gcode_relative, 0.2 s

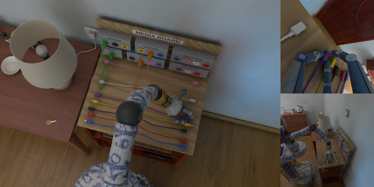R 505 -293 800, -21 -75 -62, -92 -7 38, 24, tips 0 -20 146, 17 10 147, -17 10 147. Base. Camera 92 -105 2248, 33 4 -94, 12 -99 0

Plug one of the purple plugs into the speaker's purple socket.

G91 G1 X0.0 Y0.0 Z0.0 A0.0 B0.0 C0.0 S22.2
M100 (thumb) 0.0 2.1 -0.1
M100 (index) -2.2 -1.3 0.5
M100 (middle) 2.1 -1.5 0.2
